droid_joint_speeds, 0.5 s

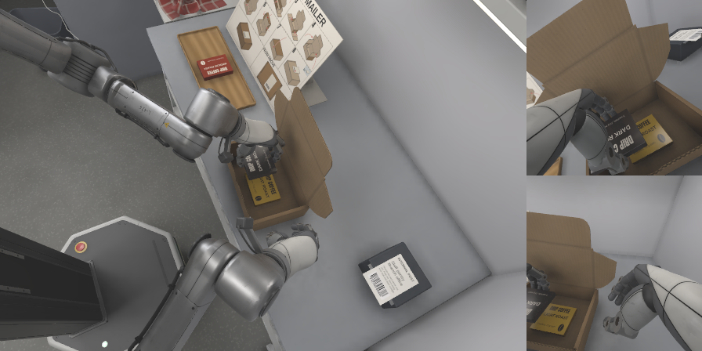R joints 0 24 -20 124 13 -70 57, 538 -205 961, 11 46 -88, 96 -27 -2, 30, tips 15 28 134, 25 74 135, 7 74 135, -12 75 132. L joints 25 16 -53 101 1 -76 60, 574 3 903, -1 -9 -100, -100 9 0, 70, tips 11 -7 134, 25 -93 136, 7 -93 135, -12 -94 131. Torso joints 887. Base. Camera 362 -311 1622, 26 34 -90, 90 -42 10

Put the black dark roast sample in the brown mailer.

[0.00, 0.00, 0.00, 0.00, 0.00, 0.00, 0.00, 0.71, 0.000, 0.000, 0.000, 0.000, 0.000, 0.000, 0.000, 0.000, 0.000, 0.000, 0.000, 0.000, -0.02, -0.19, -0.10, -0.44, -0.16, 0.33, 0.09, 0.47, 0.000, 0.000, 0.000, 0.000, 0.000, 0.000, 0.000, 0.000, 0.000, 0.000, 0.000, 0.000, 0.000, 0.000, 0.000, 0.000]
